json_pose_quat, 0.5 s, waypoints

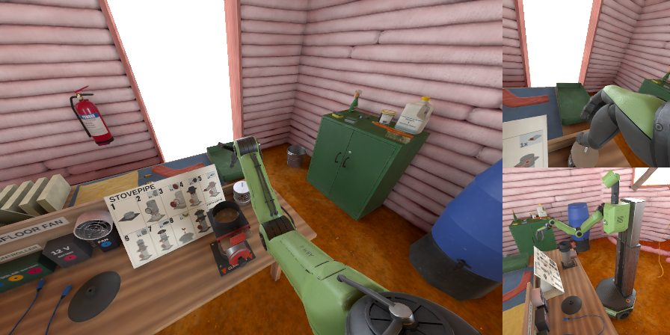R 735 -236 301, 34 24 -91, 81 -57 15, 26, tips 15 26 124, 24 67 125, 6 67 125, -10 40 66. Base. Head -26 36. Camera 131 -38 732, 73 -35 -59, -43 -90 0
{"arm": {"position": [0.735, -0.236, 0.301], "rotation": [0.025, -0.861, -0.463, -0.208], "gripper": 0.026, "thumb": [0.015, 0.026, 0.124], "index": [0.024, 0.067, 0.125], "middle": [0.006, 0.067, 0.125], "ring": [-0.010, 0.040, 0.066]}, "base": [0.000, 0.000, 0.000], "head": [-0.448, 0.630]}

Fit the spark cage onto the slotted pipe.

{"arm": {"position": [0.733, -0.236, 0.302], "rotation": [0.022, -0.861, -0.463, -0.210], "thumb": [0.015, 0.025, 0.124], "ring": [-0.010, 0.040, 0.065]}, "base": [0.060, -0.001, -0.020]}
